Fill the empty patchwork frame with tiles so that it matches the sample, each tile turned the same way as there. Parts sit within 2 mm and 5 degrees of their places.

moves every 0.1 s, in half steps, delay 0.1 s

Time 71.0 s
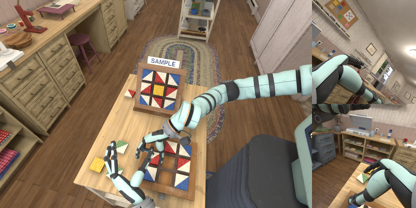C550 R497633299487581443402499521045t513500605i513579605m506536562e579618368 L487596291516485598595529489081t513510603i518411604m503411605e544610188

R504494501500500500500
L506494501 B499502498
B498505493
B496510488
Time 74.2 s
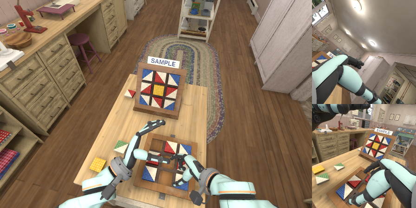C550 R518633290441581500499499600045t513500605i513579605m506536562e605618228 L507596297599486506510529405081t513510603i518411604m503411605e421609216

B479558430
B480556433
B480554436
B481550440
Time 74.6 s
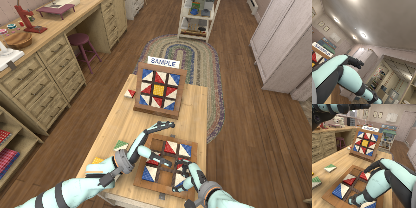C550 R519633286443581513520499598045t513500605i513579605m506536562e590618206 L511596296598486485489529405081t513510603i518411604m503411605e409610235

B483547444
B484544448
B484539452
B486535457
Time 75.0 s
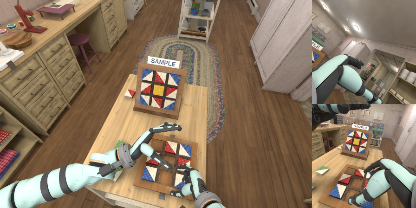C550 R519633283446581522537499593045t513500605i513579605m506536562e576618192 L513596294594486468473529408081t513510603i518411604m503411605e402610252

L503496495 B488532462
B489528467
B490524471
B492519476
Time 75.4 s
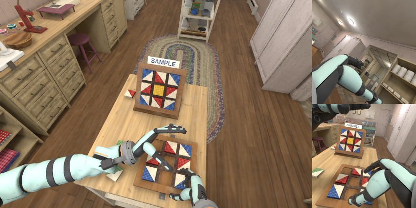C550 R520633281449581528547499588045t513500605i513579605m506536562e564618183 L514596293590486458463529412081t513510603i518411604m503411605e400610265

B494514482
B496510488
B498506493
B499503497
